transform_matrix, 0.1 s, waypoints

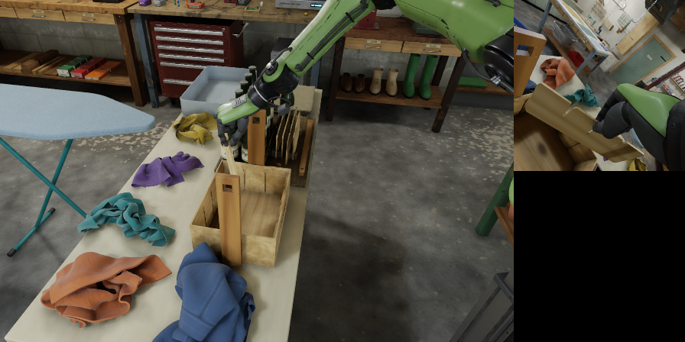R 477 -530 266, 13 -15 -98, 99 2 13, 0, tips 15 42 124, 17 54 125, 6 45 63, -10 43 56. Base. Camera 516 248 773, -11 -78 -61, -99 14 1
matrix: -0.005 0.991 0.131 0.477 0.988 0.025 -0.150 -0.530 -0.152 0.128 -0.980 0.266; gripper: 0.000; thumb: 0.015 0.042 0.124; index: 0.017 0.054 0.125; middle: 0.006 0.045 0.063; ring: -0.010 0.043 0.056
base: 0.000 0.000 0.000

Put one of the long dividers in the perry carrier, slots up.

matrix: -0.015 0.990 0.138 0.466 0.988 0.036 -0.152 -0.505 -0.155 0.135 -0.979 0.253; thumb: 0.020 0.067 0.112; index: 0.021 0.029 0.112; middle: 0.006 0.045 0.062; ring: -0.010 0.042 0.056
base: 0.000 0.000 -0.001
